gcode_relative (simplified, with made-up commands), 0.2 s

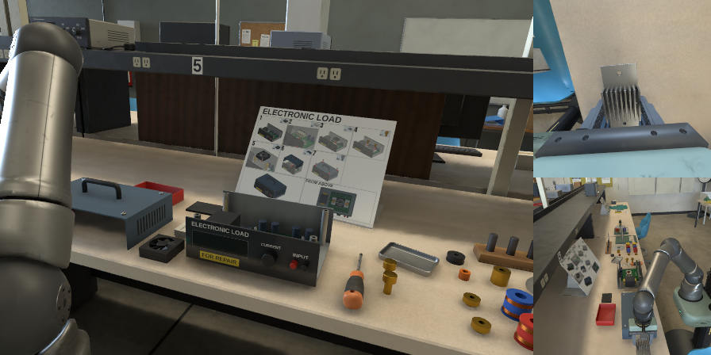R 438 458 87, 0 0 -100, 100 0 0, 59. Base. Camera -194 -362 388, 91 28 -30, 31 -95 6

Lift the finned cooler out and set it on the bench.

G91 G1 X-0.1 Y-0.1 Z-8.6 A0.0 B0.0 C0.0 S49.4
